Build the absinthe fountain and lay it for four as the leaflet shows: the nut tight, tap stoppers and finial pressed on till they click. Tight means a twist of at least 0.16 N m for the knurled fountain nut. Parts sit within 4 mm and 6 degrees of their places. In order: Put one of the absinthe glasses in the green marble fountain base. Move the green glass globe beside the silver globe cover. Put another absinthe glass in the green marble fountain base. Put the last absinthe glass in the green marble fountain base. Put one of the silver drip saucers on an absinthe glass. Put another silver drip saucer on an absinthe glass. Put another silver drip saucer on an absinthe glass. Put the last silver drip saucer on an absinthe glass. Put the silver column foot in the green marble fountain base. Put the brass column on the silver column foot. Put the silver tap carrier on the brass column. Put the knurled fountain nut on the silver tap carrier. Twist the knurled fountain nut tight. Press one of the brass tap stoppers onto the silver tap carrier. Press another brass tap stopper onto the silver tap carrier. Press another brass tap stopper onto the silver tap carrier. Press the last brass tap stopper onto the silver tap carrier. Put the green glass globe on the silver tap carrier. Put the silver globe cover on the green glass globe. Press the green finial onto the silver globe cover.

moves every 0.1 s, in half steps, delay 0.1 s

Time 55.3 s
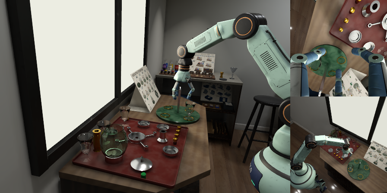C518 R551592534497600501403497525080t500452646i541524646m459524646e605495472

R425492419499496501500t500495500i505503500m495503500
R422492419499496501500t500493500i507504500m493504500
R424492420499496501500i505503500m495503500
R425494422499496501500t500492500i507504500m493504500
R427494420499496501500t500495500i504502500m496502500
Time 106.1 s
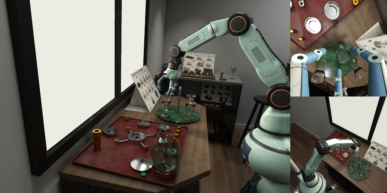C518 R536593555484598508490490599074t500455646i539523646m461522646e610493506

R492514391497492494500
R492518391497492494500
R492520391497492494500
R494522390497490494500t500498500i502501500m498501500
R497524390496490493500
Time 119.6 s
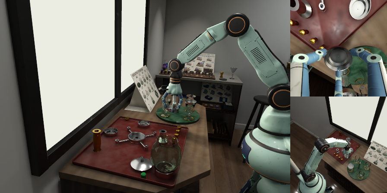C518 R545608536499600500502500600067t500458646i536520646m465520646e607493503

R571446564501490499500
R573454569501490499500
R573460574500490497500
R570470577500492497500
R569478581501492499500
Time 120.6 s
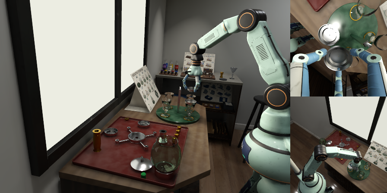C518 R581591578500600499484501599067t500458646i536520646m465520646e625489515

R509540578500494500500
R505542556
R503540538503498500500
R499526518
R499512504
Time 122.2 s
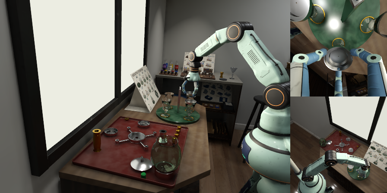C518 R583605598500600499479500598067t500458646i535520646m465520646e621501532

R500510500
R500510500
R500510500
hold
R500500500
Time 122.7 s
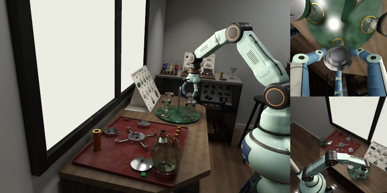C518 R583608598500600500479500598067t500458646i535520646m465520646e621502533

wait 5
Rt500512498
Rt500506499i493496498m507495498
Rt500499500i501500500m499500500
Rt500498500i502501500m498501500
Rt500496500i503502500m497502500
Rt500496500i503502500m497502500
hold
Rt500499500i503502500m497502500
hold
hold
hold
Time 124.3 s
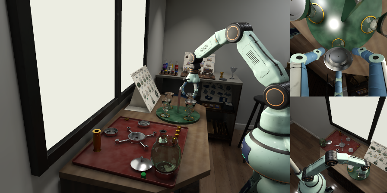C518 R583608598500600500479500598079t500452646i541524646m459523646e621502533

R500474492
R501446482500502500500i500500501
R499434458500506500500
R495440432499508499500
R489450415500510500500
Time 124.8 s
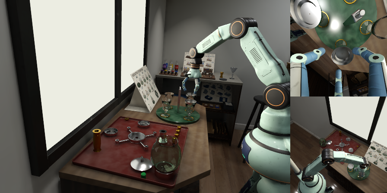C518 R583597592500600500482500598079t500453646i541524647m459524646e623497527

R483462407500512500500
R469476408499514499500
R452490411497514500500
R438502420497514500500
R427510429497514500500
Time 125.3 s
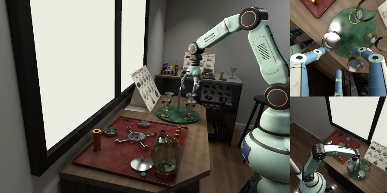C518 R575590567500600500494500600079t500453646i541524647m459524646e625486510

R420518436499514501500
R416522443500514500500
R411526449500516500500
R411530455499516501500
R412534459499514501500
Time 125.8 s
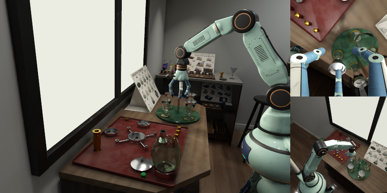C518 R552595551501600500508500600079t500453646i541524647m459524646e615490506

R411536460499514501500t500495501i504502500m496502501
R410540465500514503500
R410544467500514503500t500495500m496502500
R413546470499514501500i502501500
R413550473499514501500m499501500
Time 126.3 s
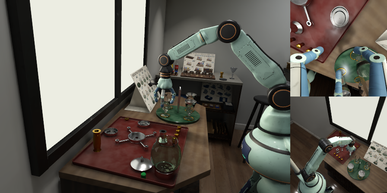C518 R528606541500600499522501598088t500447647i545526647m455526647e598502506

R416556476500512503500
R423560480500512503500
R434562482501510501500
R446560485501508501500
R462552491500506503500
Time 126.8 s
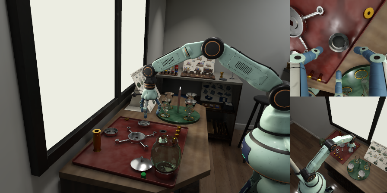C518 R507622534501600499533501595090t500447646i545526647m454526647e582521506

R474544495
R487530499
R497516500
hold
hold
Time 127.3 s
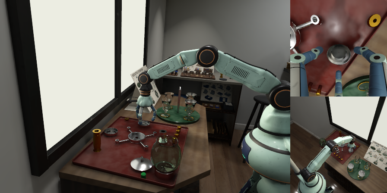C518 R503630533500600499534501594090t500447646i545526647m454526647e577531507

hold
R499514501
R497526500503500500500t500505500i496498500m504498500
R499530499
R501524499t500505500m504498500
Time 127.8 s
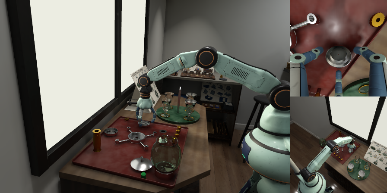C518 R502634533500600500534500594086t500449646i544525647m456526647e576532507

R501516501i497498500m503498500
Rt500507500i492495499m509495499
R500500500t500503500i496498499m504498499
Rt500508499i491495498m509495498
Rt500505500i496498500m504498500
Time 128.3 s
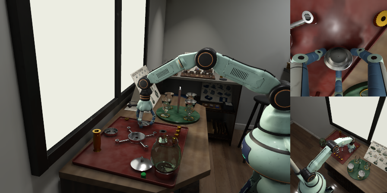C518 R503636533500600500534500594071t500456647i537521646m463522646e576534507

Rt500500501i500500501m500500501
Rt500504499i494496499m506496499
Rt500510498i486492497m513492497
Rt500514497i482489495m518489495
Ri483490495
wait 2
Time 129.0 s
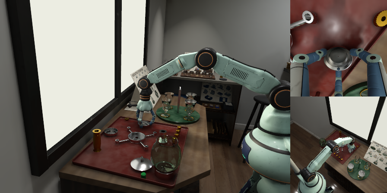C518 R503636533500600500534500594066t500458646i535520646m465520646e576534507

R503470503500498500500m516491496
R509438508500494500500
R520416522500486500500
R533412532499480499500
R542412543500474500500
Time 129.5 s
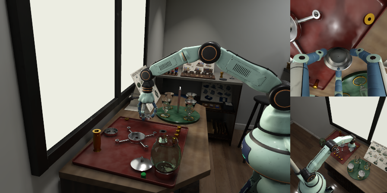C518 R506623536499600500527500596066t500458646i535520646m465520646e579527507

R551416551500470500500
R557426556499468499500
R561434563500468497500
R564448569501470499500
R569462570501472499500
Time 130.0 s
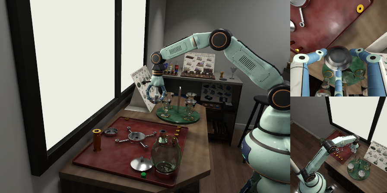C518 R521602552499600500499500600066t500458646i535520646m465520646e591511511

R566482567500476497500
R559500563499480499500
R544516550500486500500
R534522537501492499500
R519518518501496499500
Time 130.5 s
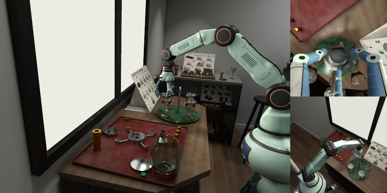C518 R536601568499600500480500598066t500458646i535520646m465520646e600506518

R506512505
hold
hold
hold
R500502500
R500506500
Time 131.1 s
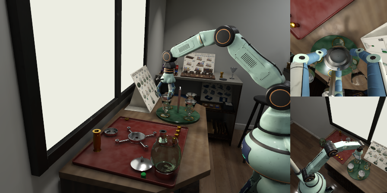C518 R537603569499600500479500598066t500458646i535520646m465520646e601507519

R500510500
R500510500
R500510500
R500510500
R500510500
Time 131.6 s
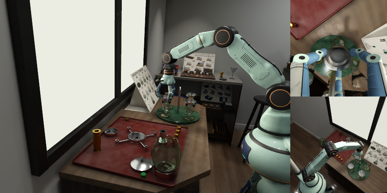C518 R537605570499600500479500598066t500458646i535520646m465520646e600508520

R500510500
R500508500
R500506500
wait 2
Rt500508499i490495498m510495498
Rt500501500i498499500m502499500
Rt500498500i502501500m499501500
Rt500496500i503502500m497502500
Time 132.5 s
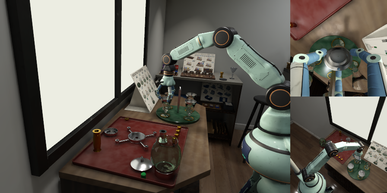C518 R537608570500600500479500598067t500458647i535520646m464521646e599509520

Rt500495500i504502500m496502500
Rt500497500
Ri503501500
Ri502501500
Rm499501500
hold
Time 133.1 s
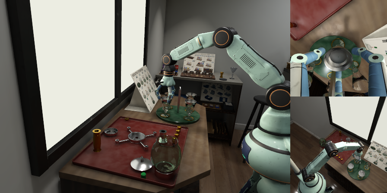C518 R537608570500600500479500598078t500453647i541523646m460523646e599509520

hold
R494474495500498500500
R485450483501492501500i499500500
R468450467500480503500t500504500i494497500m505497500
R453464453502470504500t500505500i496498500m504498500
R447478448504466504500t500505500i496498500m504497500
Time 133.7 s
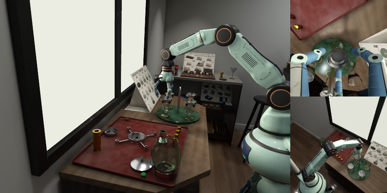C518 R534600566498600500472499596077t500453647i540523646m460523646e600506517

R447488448504464504500t500505500i496498500m504498500
R450496451502464504500t500505500i496498500m504498500
R453502453503464506500t500505500i496498500m504498500
R455506455504464504500t500505500i496497500m504498500
R455506455504464504500t500505500i496497500m509495500
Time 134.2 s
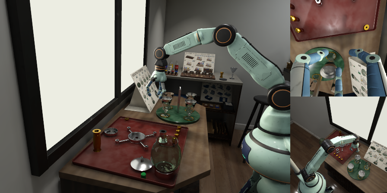C518 R519597551493600503439493579061t500462647i533519646m466520646e596506510

R455508458504464504500t500505500i496497500m504497500
R456508459506464503500t500505500i491495500m508495500
R459510459507466504500t500505500i496498500m504497500
R459514459506466505500t500510500i492496500m505497500
R461514460504464504500t500505500i496498500m504498500
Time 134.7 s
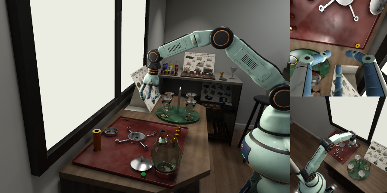C518 R507599539489599506417487554043t500470647i525515647m475514647e590509505

R459514459506464503500t500505500i491495500m504498500
R461514460509464503500t500505500i496497500m504498500
R461516460509464503500i496497500m504498500
R461516460507466504500t500505500i497498500m504498500
R461520460507466504500t500501500i498499500m501499500
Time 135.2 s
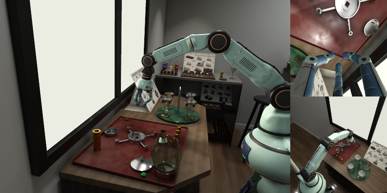C518 R496604528484598507404483522027t500479647i518510647m481511647e585513500

R459520462509466503500t500505498i494497497m506497497
R461522460509464503500t500501500i499500500m502499500
R459522459509464503500t500504498i495497498m505497498
R459524459509466503500t500507497i491495496m508495496
R458526457510466501500t500499501i502501501m499500501
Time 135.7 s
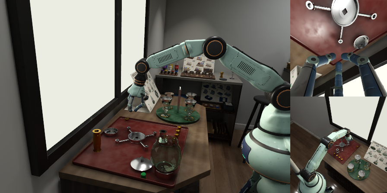C518 R485609517479597509403481489016t500484645i513508645m486509645e579520495

R458530457511464502500t500496502
R456534459511466502500
R456540456510466501500
R459546459510468501500
R462550462510470501500
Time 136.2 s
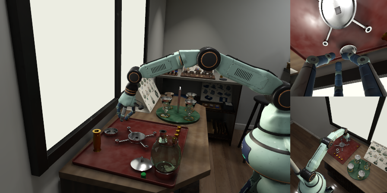C518 R473619506475596511412483456021t500481647i516509646m484509646e572532489

R469548471507478501500
R480542481504486501500
R490528490
R497514497500498503500
hold
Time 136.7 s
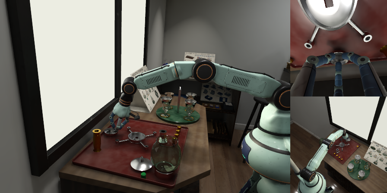C518 R467629500473596512419485443021t500481647i516509647m484509646e567545485

hold
hold
R501514499
R506528497500500497500
R503532497
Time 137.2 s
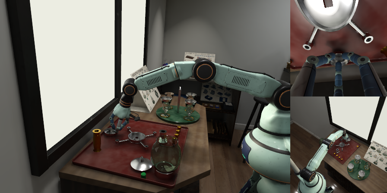C518 R468631500473595512420484443021t500481647i516509647m484509646e567545486

R501526499500500500500
R500516500
R500506500
hold
Rt500505500i496498500m504498500
hold
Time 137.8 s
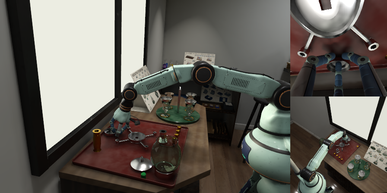C518 R468636499473596512420485443021t500481647i516509647m484509646e567548485

Rt500505500i496497500m504498500
Rt500505500i495497500m504498500
Rt500505500m504498500
Rt500505500i495498500m504497500
Rt500505500i495497500m505497500
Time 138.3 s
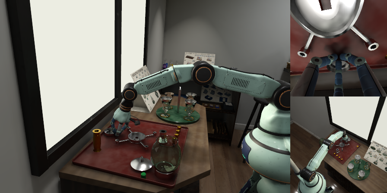C518 R468636499473596512420485443007t500489647i510506647m489506647e567548485

Rt500501500i495497500m501500500
Rt500502498i498499498m503498498
Rt500506496i493497495m508495494
Rt500510495i490495493m513492492
Rt500511495i487493492m514491492
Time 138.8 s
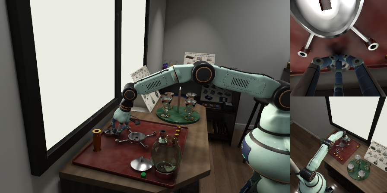C518 R468636499473596512420485443002t500492646i507504646m491505646e567548485

Rm513492492
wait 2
R503472506500502500500
R509444511500506500500
R519424526500514500500
R532422541500524500500
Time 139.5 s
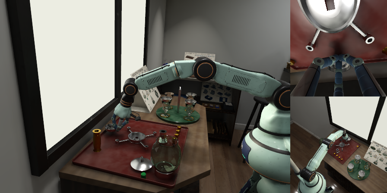C518 R469628501474596513418485445000t500493646i507504647m492505646e568543486

R540422554500528500500
R547428561501530499500
R551436565501532499500
R553442569500534500500
R553448572500536500500
